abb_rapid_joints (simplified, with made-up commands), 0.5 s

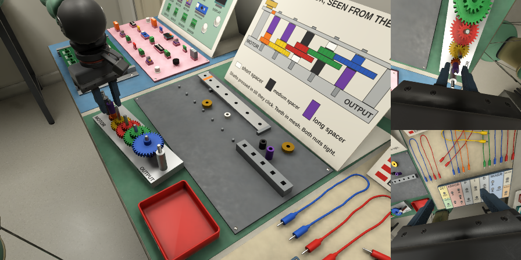R joints 135 67 -109 103 -68 108 -144, 659 -479 282, 0 0 -100, 0 -100 0, 110. L joints 114 50 -100 138 106 -85 6, 495 138 64, 0 1 -100, -99 -17 0, 28. Torso joints 482. Camera 421 -437 485, 34 63 -70, 86 -51 -4
T_ROB_R: MoveAbsJ [135.1,67.1,-109.3,102.8,-68.4,108.0,-143.8], v10, fine, tool0;
T_ROB_R: g_MoveTo 110.0;
T_ROB_L: MoveAbsJ [113.8,50.0,-99.6,138.1,106.3,-85.0,5.9], v10, fine, tool0;
T_ROB_L: g_MoveTo 27.9;
Set_torso [482.0];

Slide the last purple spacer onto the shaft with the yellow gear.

T_ROB_L: MoveAbsJ [116.0,49.5,-96.3,136.0,111.0,-87.6,3.9], v100, fine, tool0;
